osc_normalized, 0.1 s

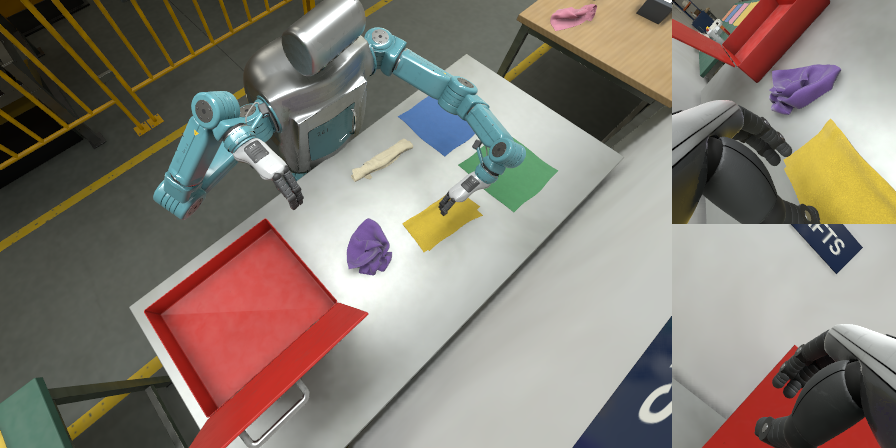R 443 -316 448, 47 2 -88, 88 4 47, 33, tips 15 23 124, 21 70 125, 4 71 126. L 616 122 129, 0 0 -100, 5 100 0, 56, tips 15 -12 124, 21 -82 126, 4 -82 125. Base. Camera 762 -414 1039, -33 21 -92, 62 79 -4

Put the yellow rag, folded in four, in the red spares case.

[0.000, 0.000, 0.000, 0.000, 0.000, 0.000, 0.32, 0.000, 0.000, 0.000, 0.000, 0.000, 0.000, 0.000, 0.000, 0.000, 0.000, -0.001, -0.062, 0.000, 0.000, 0.000, -0.16, 0.000, 0.000, 0.000, 0.000, 0.000, 0.000, 0.000, 0.000, 0.000, 0.001, 0.002, 0.000]
